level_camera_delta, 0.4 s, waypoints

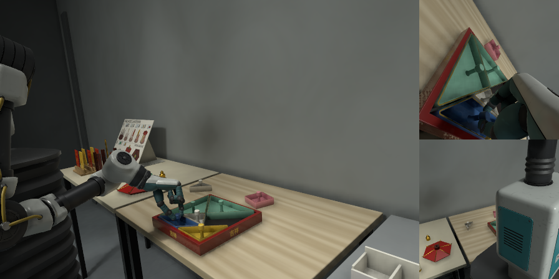R -127 350 777, 33 92 -22, 83 -16 54, 4, tips 15 32 124, 16 57 126, 7 45 62, -10 43 56, -22 42 51. Base. Camera 408, -2 17 99, 100 9 0

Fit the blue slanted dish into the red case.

R500494500500500500506t500495500i499505500m500500500r500500500l500500500 B500500500
